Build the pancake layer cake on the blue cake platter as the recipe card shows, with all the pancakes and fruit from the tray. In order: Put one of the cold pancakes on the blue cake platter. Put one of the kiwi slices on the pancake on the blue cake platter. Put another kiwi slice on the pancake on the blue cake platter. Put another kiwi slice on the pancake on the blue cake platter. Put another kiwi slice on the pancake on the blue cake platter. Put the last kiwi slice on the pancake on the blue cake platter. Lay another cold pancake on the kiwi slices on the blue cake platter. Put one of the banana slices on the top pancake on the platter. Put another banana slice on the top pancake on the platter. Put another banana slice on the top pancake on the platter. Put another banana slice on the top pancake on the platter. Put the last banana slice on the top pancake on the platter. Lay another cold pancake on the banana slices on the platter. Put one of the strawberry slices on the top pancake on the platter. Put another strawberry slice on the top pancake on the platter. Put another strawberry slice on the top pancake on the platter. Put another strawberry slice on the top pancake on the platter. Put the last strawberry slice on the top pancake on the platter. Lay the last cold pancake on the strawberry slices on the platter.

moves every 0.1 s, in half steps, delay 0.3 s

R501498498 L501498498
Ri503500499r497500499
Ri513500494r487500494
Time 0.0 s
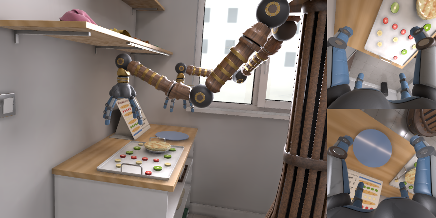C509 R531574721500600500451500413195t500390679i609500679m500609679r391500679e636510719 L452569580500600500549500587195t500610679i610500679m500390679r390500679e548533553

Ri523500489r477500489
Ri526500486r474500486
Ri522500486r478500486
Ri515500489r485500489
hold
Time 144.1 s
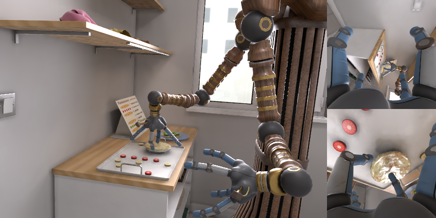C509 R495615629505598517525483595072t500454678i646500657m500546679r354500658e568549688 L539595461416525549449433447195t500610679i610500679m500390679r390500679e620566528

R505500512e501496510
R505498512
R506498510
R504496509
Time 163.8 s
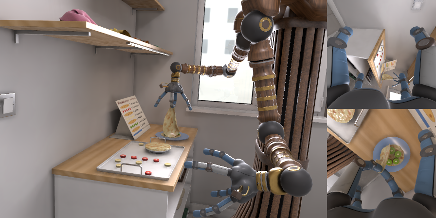C509 R521573718497599490526510596000t500490665i626500671m500509666r374500672e624502752 L539595461416525549449432447195t500610679i610500679m500390679r390500679e620566528

R505524535499500502500
R504526530
R504530525497500501500
R503534523
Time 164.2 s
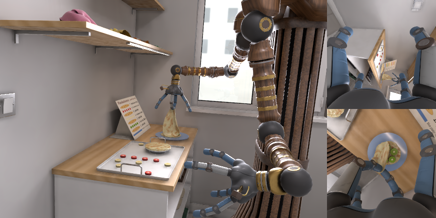C509 R522578729497599488526512596000t500490665i626500671m500509666r374500672e627503751 L539595461416525549449432447195t500610679i610500679m500390679r390500679e620566528

R502538520
R503542518e499510495
R504546516e499510495
R503548515
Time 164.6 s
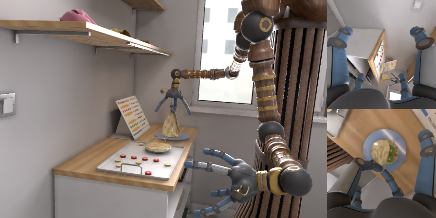C509 R522584734496599486525515596000t500490665i626500671m500509666r374500672e628506750 L539595461416525549449432447195t500610679i610500679m500390679r390500679e620566528

R502548513
R504548514
R504548514
R502546513e493514492
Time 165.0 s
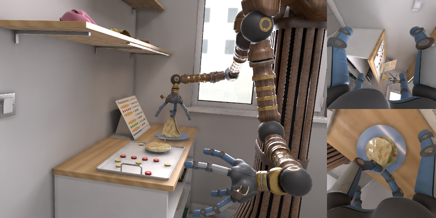C509 R523596739497599486525515596000t500490665i626500671m500509666r374500672e628509748 L539595461416525549449432447195t500610679i610500679m500390679r390500679e620566528

R503546511e492512493
R503542511
R503538511
R502534513
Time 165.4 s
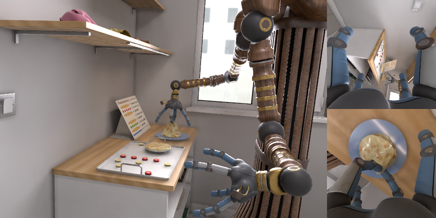C509 R523607743497599486525515596000t500490665i626500671m500509666r374500672e627513746 L539595461416525549449432447195t500610679i610500679m500390679r390500679e620566528

R501532510
R503526506
R503520506
R502512504
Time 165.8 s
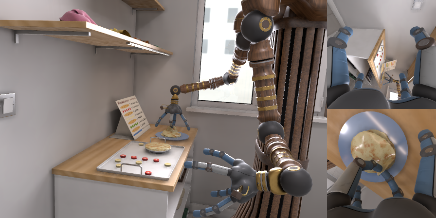C509 R523616746497599486525514596000t500490665i626500671m500509666r374500672e625517744 L539595461416525549449432447195t500610679i610500679m500390679r390500679e620566528

hold
hold
hold
hold
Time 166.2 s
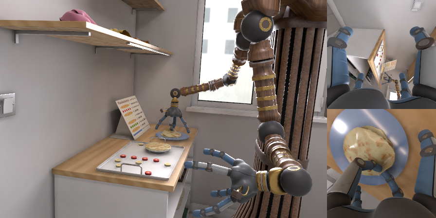C509 R523621747496599486525514596000t500490665i626500671m500509666r374500672e624519743 L539595461416525549449432447195t500610679i610500679m500390679r390500679e620566528

hold
R500496496
hold
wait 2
R501502498i501500500m500492494r499500499
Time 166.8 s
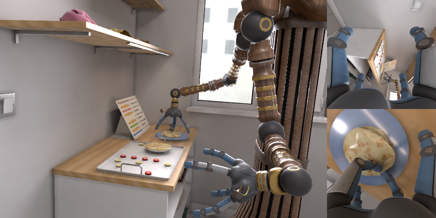C509 R523621747496599486525514596000t500490665i626500671m500509666r374500672e624519743 L539595461416525549449432447195t500610679i610500679m500390679r390500679e620566528

R503504499t500504496i508500496m500494495r492500495
R502504501t500497497i514500491m500503496r485500489
R502502504t500501498i516500488m500500497r484500489
R504500505t500495499m500506498r487500490e498494503
R504498509t500497500i507500494m500504500
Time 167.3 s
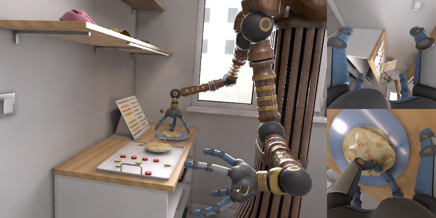C509 R523622747496599486525514596000t500490665i631500669m500509665r369500669e624519742 L539595461416525549449432447195t500610679i610500679m500390679r390500679e620566528

R504496514t500492500m500509500
R506496517t500498500m500503500
R507494520503500499500t500494500i501500499m500506500
R508492523505500499500t500497500m500503500
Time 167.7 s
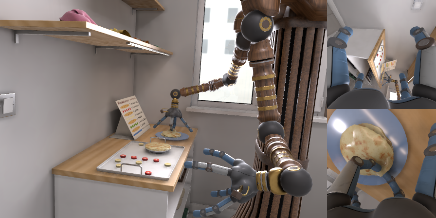C509 R524622749496599486525514596008t500486663i645500659m500514663r354500658e624518743 L539595461416525549449432447195t500610679i610500679m500390679r390500679e620566528

R508490526t500492500m500508500
R510488527504500500500t500498500m500503500
R509486524505502499500t500494500m500507500
R507480520505502499500t500493500m500507500e500482512
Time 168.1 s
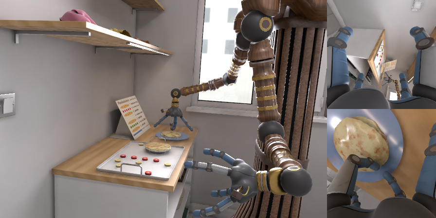C509 R525622754497599488525512596020t500480663i646500658m500520662r354500657e624517744 L539595461416525549449432447195t500610679i610500679m500390679r390500679e620566528

R505474515505500499500
R505470507
R503478502503500499500
hold
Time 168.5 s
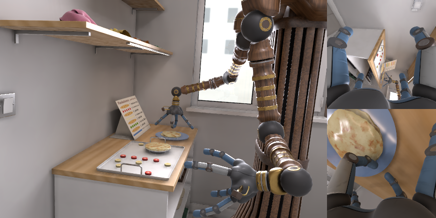C509 R527618760498600492526509596036t500472663i646500657m500527662r354500657e625515745 L539595461416525549449432447195t500610679i610500679m500390679r390500679e620566528

hold
hold
R499488495500496500500m500501500
R498478487500492500500
R493472468502488501500
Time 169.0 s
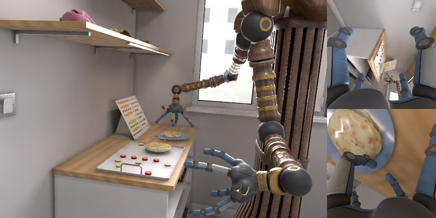C509 R527615761498600493526507596040t500470663i646500657m500530662r354500657e626513746 L539595461416525549449432447195t500610679i610500679m500390679r390500679e620566528

R486474444502486501500e494490506
R478484418501486498500e482496503
R473492402501486498500e474508497
R471498394500486500500e470514492
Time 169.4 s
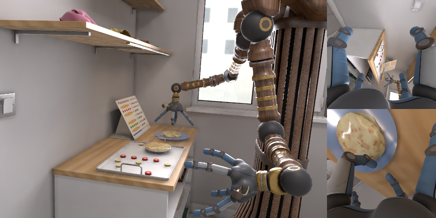C509 R526611756498600494520506598041t500470663i646500657m500531663r354500657e626511747 L539595461416525549449432447195t500610679i610500679m500390679r390500679e620566528

R471498394500486500500e464514491
R471498394500484500500e459516491
R471498394500484500500e453516489
R471498394500486500500e450516487
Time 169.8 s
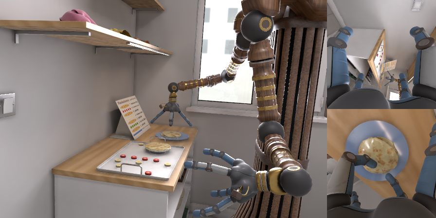C509 R520610738499600495510506599041t500470663i646500657m500531663r354500657e621512747 L539595461416525549449432447195t500610679i610500679m500390679r390500679e620566528

R471498394500486500500e446516485
R470500395502486501500e442518481
R471498394502486501500e438518479
R471498394500484500500e436518475
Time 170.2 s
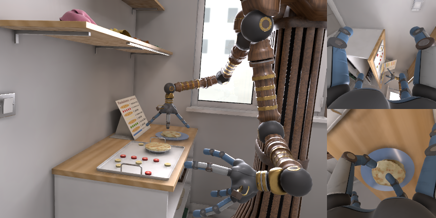C509 R513610712500600495498505600041t500470663i646500657m500531663r354500657e611515745 L539595461416525549449432447195t500610679i610500679m500390679r390500679e620566528

R473498395500484500500e434518471
R472498396500486500500e431516468
R470498395500486500500e429516464
R470498395501486503500e429516459
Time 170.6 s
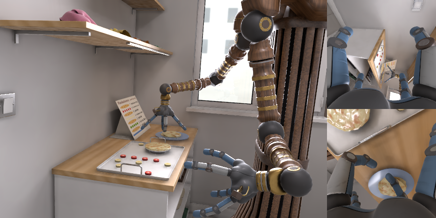C509 R506610690501600496486504599041t500470663i646500657m500531663r354500657e598519740 L539595461416525549449432447195t500610679i610500679m500390679r390500679e620566528

R473500395501486503500e429516455
R473500395500484500500e427514451
R472498396500486500500e425510446
R470498395501486503500e429508443
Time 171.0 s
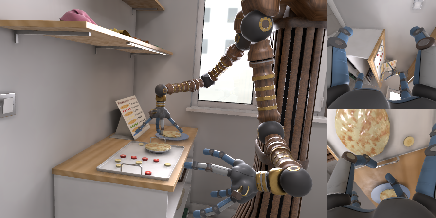C509 R500610670501600497477503597041t500470663i646500657m500531663r354500657e582523732 L539595461416525549449432447195t500610679i610500679m500390679r390500679e620566528

R470498395501486503500e429508439
R473498395499484502500e431506435
R473498397499484502500e433502432
R473498397501486503500e433498427
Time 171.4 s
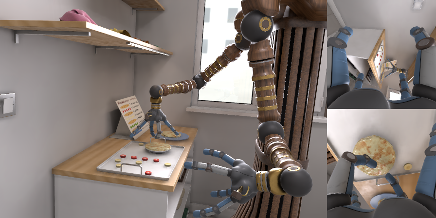C509 R492610644501600498465502594041t500470663i646500657m500531663r354500657e566525720 L539595461416525549449432447195t500610679i610500679m500390679r390500679e620566528

R472498396501486503500e436496422
R471498398499486502500e440494420
R471500398499486502500e444492417
R471500398499486502500e446490414
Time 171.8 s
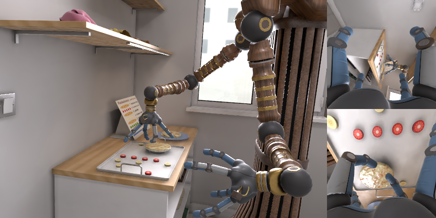C509 R486610624502600499456502590041t500470663i646500657m500531663r354500657e550525705 L539595461416525549449432447195t500610679i610500679m500390679r390500679e620566528

R472504399499484502500e452488410
R477522411500484504500e464494415
R482540430500486504500e478502425
R491548460498486503500e492508449
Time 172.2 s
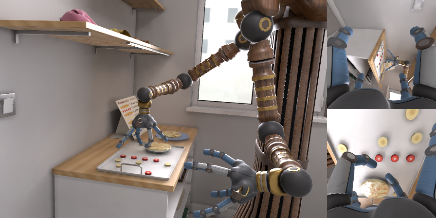C509 R479610598502600500446501584041t500470663i646500657m500531663r354500657e537523686 L539595461416525549449433447195t500610679i610500679m500390679r390500679e620566528

R496544486499486502500
R501530503499488502500
R502514504499492502500
R502504504499496502500
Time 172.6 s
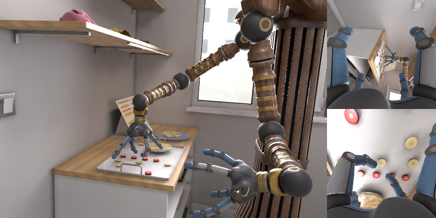C509 R475619585501600501436500577041t500470663i646500657m500531663r354500657e531523670 L539595461416525549449433447195t500610679i610500679m500390679r390500679e620566528

R502500501499498502500
hold
hold
hold
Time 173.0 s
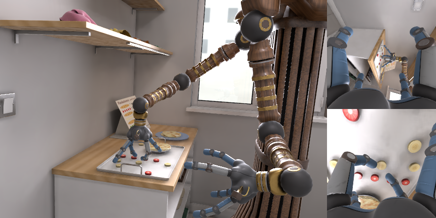C509 R475622585500600500432500574041t500470663i646500657m500531663r354500657e531524668 L539595461416525549449433447195t500610679i610500679m500390679r390500679e620566528

hold
R502498504
R503498506
hold
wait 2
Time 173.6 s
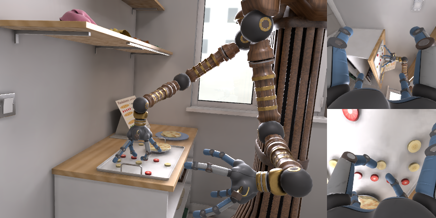C509 R475622585500600500432500574041t500470663i646500657m500531663r354500657e531524668 L539595461416525549449433447195t500610679i610500679m500390679r390500679e620566528

R503512499
R504526500
R503528502
R502522504
R503518502
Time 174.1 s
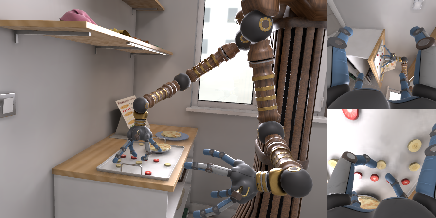C509 R475622586500600500432500574041t500470663i646500657m500531663r354500657e532524668 L539595461416525549449433447195t500610679i610500679m500390679r390500679e620566528

R504512500
R502506501
hold
hold
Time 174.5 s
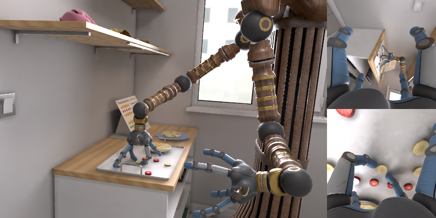C509 R475629586500600500432500574041t500470663i646500657m500531663r354500657e533527666 L539595461416525549449433447195t500610679i610500679m500390679r390500679e620566528

Rt500502501m500498501
Rt500505500m500496500
hold
Rt500505500m500495500
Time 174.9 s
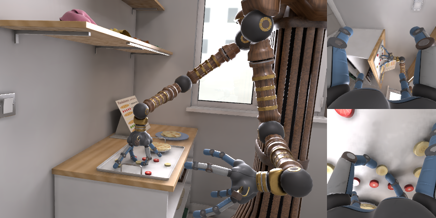C509 R475630586500600500432500573041t500470662i646500657m500531662r354500657e533527666 L539595461416525549449433447195t500610679i610500679m500390679r390500679e620566528

Rt500504500m500496500
Rm500496501
Rt500501499i498500501m500498499r501500501
Rt500501499i494500505m500497498r504500503
Ri493500506r505500504
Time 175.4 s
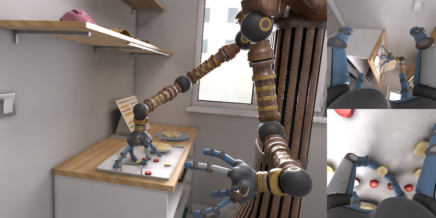C509 R475630586500600500432500574030t500476663i646500657m500526663r354500657e533527666 L539595461416525549449433447195t500610679i610500679m500390679r390500679e620566528

Ri495500504m500497499r504500504
Ri494500505r507500505
Ri495500504
Ri495500504
R502498501r504500503e494492499
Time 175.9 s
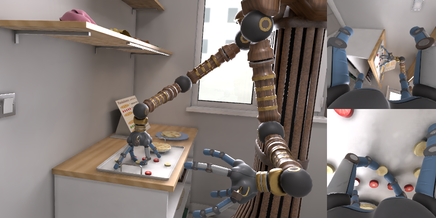C509 R475630586500600500432500574029t500476662i640500662m500525662r358500661e533527666 L539595461416525549449433447195t500610679i610500679m500390679r390500679e620566528

R502492501r504500503
R503486502
R503482502i497500502
R502472501
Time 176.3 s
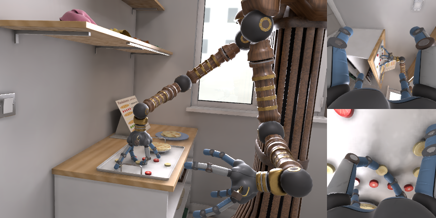C509 R475629586500600500432500573029t500476662i638500664m500525662r363500664e533526666 L539595461416525549449433447195t500610679i610500679m500390679r390500679e620566528

R502462501
R501456503
R502452501
R502458501e488482509
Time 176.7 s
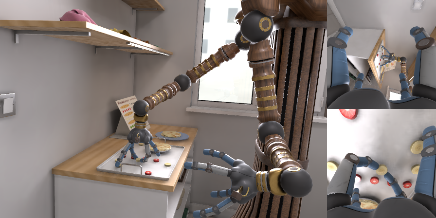C509 R475625586500600500432500574028t500476662i634500667m500524662r365500666e532525668 L539595461416525549449433447195t500610679i610500679m500390679r390500679e620566528

R502468501e490484506
R503480502e495490501
R503488502
R502494501
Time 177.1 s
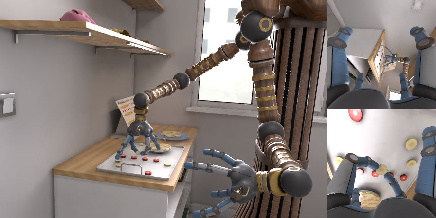C509 R475616586500600500432500573028t500476662i634500667m500524662r365500666e531522671 L539595461416525549449433447195t500610679i610500679m500390679r390500679e620566528

R502496501
hold
hold
R506486513
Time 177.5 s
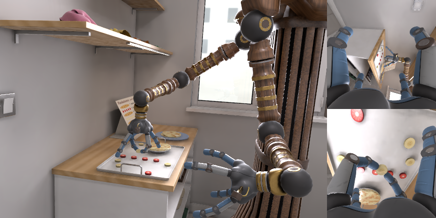C509 R475614586500600500432500574028t500476662i634500667m500524662r365500666e530521672 L539595461416525549449433447195t500610679i610500679m500390679r390500679e620566528

R511476529
R518480557
R526490579e526502575
R530494597500498500500e535500587
R532496606e543502589
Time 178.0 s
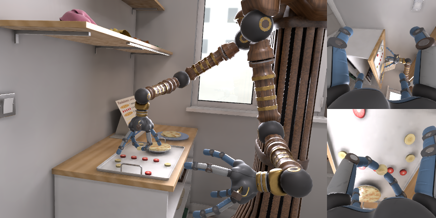C509 R476610590500600500432500573028t500476662i634500667m500524662r365500666e531521675 L539595461416525549449433447195t500610679i610500679m500390679r390500679e620566528

R535500608e551502589
R537500609e553498585
R534498609e556492583
R534500609e558490579
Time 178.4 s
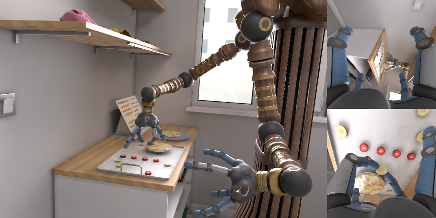C509 R483610611499600500431499573028t500476662i634500667m500524662r365500666e539522694 L539595461416525549449432447195t500610679i610500679m500390679r390500679e620566528

R534500609e560488576
R534500609e562484572
R534498609501498498500e563480568
R534500609e564478564
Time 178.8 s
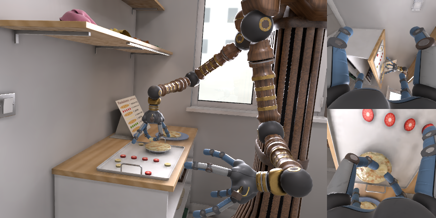C509 R490610634499600500431500573028t500476662i634500667m500524662r365500666e553521713 L539595461416525549449433447195t500610679i610500679m500390679r390500679e620566528

R534500609e565476560
R535498608e567474557
R533498607e567474552
R533498607501500498500e565472547
